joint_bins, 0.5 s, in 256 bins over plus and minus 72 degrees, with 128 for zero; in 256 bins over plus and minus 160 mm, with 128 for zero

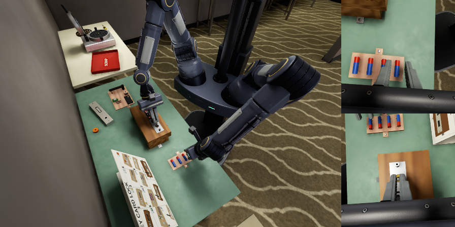R joints -27 36 -34 119 54 30 64, 435 -118 122, 18 42 -89, 91 -40 0, 5. L joints 5 51 4 99 7 43 61, 437 95 55, -20 -47 -86, -92 40 0, 25. Torso joints 436. Base. Camera 805 262 783, -51 -40 -76, -60 80 -1

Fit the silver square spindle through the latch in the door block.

133 131 132 128 132 125 122 1 128 128 128 128 128 128 128 59 128 128 128 128
